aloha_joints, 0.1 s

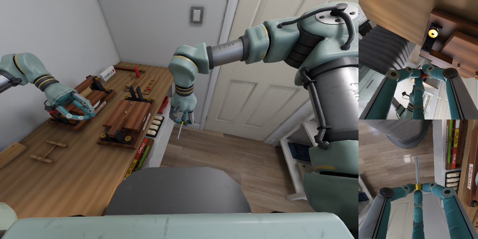R joints 112 16 -108 108 -98 86 -155, 427 -20 158, -1 0 -100, 80 59 -1, 8, tips 0 -18 146, 16 8 146, -1 1 138. L joints 90 65 -88 77 -93 128 8, 427 365 185, -33 -62 -72, 68 37 -63, 9, tips 0 18 146, 2 -1 139, -15 -8 146. Torso joints 381. Base. Camera 103 1 551, 64 -1 -77, -1 -100 0
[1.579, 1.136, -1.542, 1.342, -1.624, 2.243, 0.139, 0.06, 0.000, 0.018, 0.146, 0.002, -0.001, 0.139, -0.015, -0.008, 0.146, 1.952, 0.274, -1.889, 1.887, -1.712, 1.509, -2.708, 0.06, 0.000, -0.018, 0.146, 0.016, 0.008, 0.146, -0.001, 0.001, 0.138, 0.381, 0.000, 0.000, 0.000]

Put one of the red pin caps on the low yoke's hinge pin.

[1.519, 1.176, -1.508, 1.387, -1.582, 2.125, -0.105, 0.00, 0.000, 0.005, 0.140, 0.002, 0.000, 0.138, -0.004, 0.007, 0.138, 1.878, 0.262, -1.812, 1.894, -1.736, 1.431, -2.358, 0.00, 0.000, -0.006, 0.140, 0.005, -0.006, 0.138, -0.001, 0.000, 0.138, 0.381, 0.000, 0.000, 0.000]
